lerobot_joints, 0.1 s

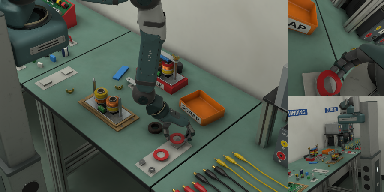R joints 43 86 101 -45 0, 399 -298 39, 1 -1 -100, 73 -69 1, 46, tips 15 16 124, 24 77 125, 6 76 125. Torso joints 935. Base. Camera -419 -1095 1136, 50 60 -62, 76 -65 -1
{"j1.pos": 43.3, "j2.pos": 86.3, "j3.pos": 100.8, "j4.pos": -44.9, "j5.pos": 0.2, "grip.pos": 48, "thumb_x.pos": 14.7, "thumb_y.pos": 15.9, "thumb_z.pos": 124.4, "index_x.pos": 24.1, "index_y.pos": 77.1, "index_z.pos": 125.3, "middle_x.pos": 6.3, "middle_y.pos": 76.1, "middle_z.pos": 125.2, "t1.pos": 934.6, "forward.pos": 0.0, "left.pos": 0.0, "turn_left.pos": 0.0}

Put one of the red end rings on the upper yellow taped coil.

{"j1.pos": 41.6, "j2.pos": 81.1, "j3.pos": 108.4, "j4.pos": -47.3, "j5.pos": 0.2, "grip.pos": 32, "thumb_x.pos": 16.0, "thumb_y.pos": 37.5, "thumb_z.pos": 120.4, "index_x.pos": 22.8, "index_y.pos": 64.2, "index_z.pos": 123.4, "middle_x.pos": 6.2, "middle_y.pos": 65.3, "middle_z.pos": 122.3, "t1.pos": 934.6, "forward.pos": -0.1, "left.pos": 0.0, "turn_left.pos": 0.0}
